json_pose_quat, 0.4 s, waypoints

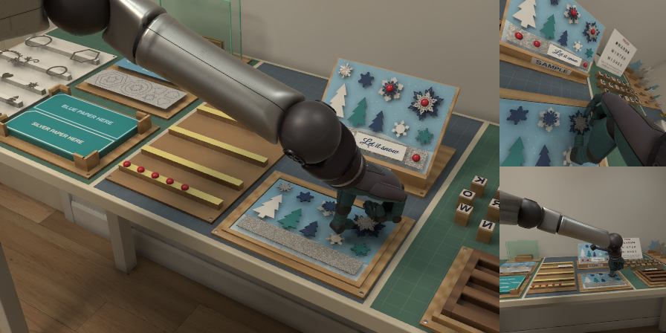R 330 -616 11, 0 0 -100, 64 -77 0, 25, tips 17 18 107, 17 72 108, 6 43 74, -10 41 65, -22 39 59. Base. Camera -425 -612 644, 80 18 -58, 21 -98 -2
{"arm": {"position": [0.330, -0.616, 0.011], "rotation": [0.002, 0.941, 0.338, 0.001], "gripper": 0.025, "thumb": [0.017, 0.018, 0.107], "index": [0.017, 0.072, 0.108], "middle": [0.006, 0.043, 0.074], "ring": [-0.010, 0.041, 0.065], "little": [-0.022, 0.039, 0.059]}, "base": [0.000, 0.000, 0.000]}

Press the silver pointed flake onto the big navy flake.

{"arm": {"position": [0.316, -0.600, 0.004], "rotation": [-0.017, 0.941, 0.338, -0.006], "gripper": 0.022, "thumb": [0.017, 0.021, 0.107], "index": [0.016, 0.072, 0.108], "middle": [0.006, 0.044, 0.073], "ring": [-0.010, 0.040, 0.066], "little": [-0.021, 0.039, 0.059]}}
